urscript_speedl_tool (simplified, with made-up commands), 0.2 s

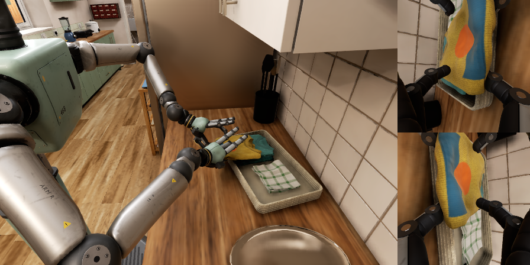R 96 531 654, 62 44 65, 48 -87 12, 38, tips 0 -30 144, 23 101 131, 0 26 146, -23 100 132. L 78 534 746, 84 46 -28, -51 85 -12, 40, tips 0 31 145, 23 -100 132, 0 -27 147, -23 -100 132. Base. Camera 1524, -2 55 84, 100 4 0

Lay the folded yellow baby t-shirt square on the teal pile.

right: speedl(in_tool([0.002, 0.009, -0.007, -0.02, 0.00, -0.02]), a=5)
right: rq_move(191)
right: set_thumb([0.000, 0.011, 0.001])
right: set_index([0.000, 0.001, -0.001])
right: set_middle([0.000, 0.011, 0.005])
right: set_ring([0.000, 0.002, -0.002])
left: speedl(in_tool([0.000, -0.005, -0.004, 0.04, 0.01, 0.01]), a=5)
left: rq_move(187)
left: set_thumb([0.000, -0.004, 0.000])
left: set_index([0.000, -0.001, -0.002])
left: set_middle([0.000, 0.006, 0.000])
left: set_ring([0.000, -0.002, -0.002])
set_base([0.000, 0.000, 0.00])
